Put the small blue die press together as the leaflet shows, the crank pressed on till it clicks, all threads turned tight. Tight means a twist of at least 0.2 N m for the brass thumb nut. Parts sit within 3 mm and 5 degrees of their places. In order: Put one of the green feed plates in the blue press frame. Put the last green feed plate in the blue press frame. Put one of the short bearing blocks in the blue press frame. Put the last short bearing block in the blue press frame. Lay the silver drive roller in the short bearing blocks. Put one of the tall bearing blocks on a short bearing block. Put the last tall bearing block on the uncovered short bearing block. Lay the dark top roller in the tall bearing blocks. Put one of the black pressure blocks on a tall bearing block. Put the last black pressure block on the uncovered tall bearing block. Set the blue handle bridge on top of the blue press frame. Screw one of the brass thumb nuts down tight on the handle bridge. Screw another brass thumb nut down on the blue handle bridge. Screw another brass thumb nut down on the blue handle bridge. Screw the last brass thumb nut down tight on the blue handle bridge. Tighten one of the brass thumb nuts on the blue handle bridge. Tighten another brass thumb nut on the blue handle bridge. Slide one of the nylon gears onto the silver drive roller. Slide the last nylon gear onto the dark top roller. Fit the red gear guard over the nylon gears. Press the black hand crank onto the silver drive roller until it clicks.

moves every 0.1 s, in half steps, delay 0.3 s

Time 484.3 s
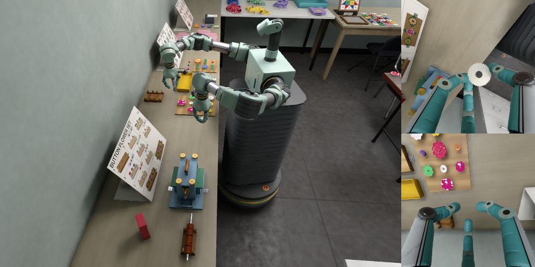C544 R458705558504600509435509425035t500474646i523513646m478513647e496655609 L502704478500600500553500585022t500549646i504499646m497498646e545638423

B511566475
B510565476
B510563477
B509559478
B508554480
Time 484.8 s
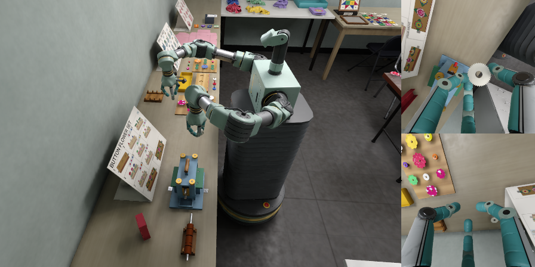C544 R458705535505600508428509431035t500474646i523513646m478513647e500655584 L494705452500600500560500580022t500549646i504499646m497498646e533638394

B507548482
B506542484
B505534487
B504525491
B502516494
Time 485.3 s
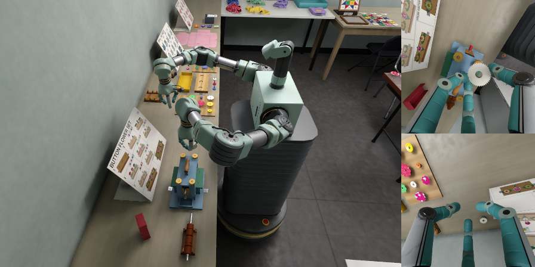C544 R456704517505600508424509436035t500474646i523513646m478513647e502655563 L486705432500600500566500575022t500549646i504499646m497498646e521638371

B501508497
hold
hold
hold
hold
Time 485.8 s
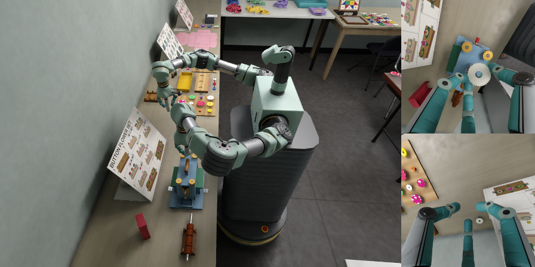C544 R455705513506600508422509438035t500474646i523513646m478513647e502655558 L484704427500600500567500574022t500549646i504499646m497498646e517637365

hold
hold
hold
hold
L503478500498494499500
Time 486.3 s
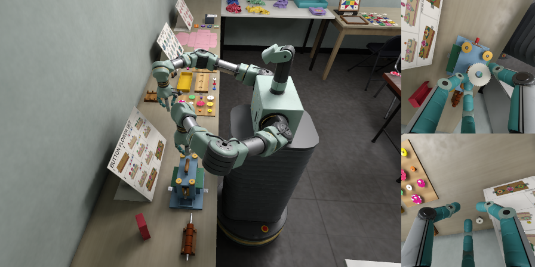C544 R455705513506600508422509438035t500474646i523513646m478513647e502655557 L484705427500600500567500574022t500549646i504499646m497498646e517638365

L504464493494486498500
L504466480488468492500
L505484470483450486500
L504500461480436480500
L503506457480432477500
